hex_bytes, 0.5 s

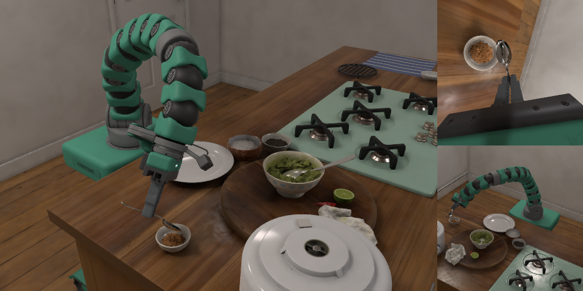R -144 510 630, -31 82 -47, -10 -52 -85, 5. Camera 1509, 0 49 87, 100 0 0

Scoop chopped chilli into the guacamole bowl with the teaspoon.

7B07AF83052757C549FF8
